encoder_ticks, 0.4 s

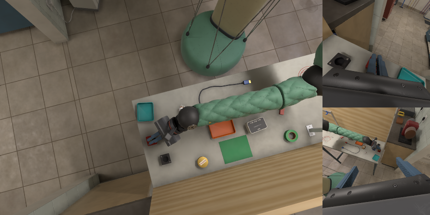R joints 34 44 -13 119 89 -83 138, 711 -241 497, 28 74 -61, 95 -13 27, 110. L joints 30 30 -46 87 17 -37 -150, 919 155 54, 78 -27 -56, -32 -95 1, 5. Torso joints 929. Camera 875 174 974, -10 -9 -99, -65 76 0
2439,2549,1902,3406,3058,1099,3614,110,2385,2387,1526,3033,2237,1627,341,5,929

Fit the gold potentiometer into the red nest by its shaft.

2439,2549,1902,3405,3058,1099,3614,110,2384,2384,1524,3022,2234,1637,342,0,929
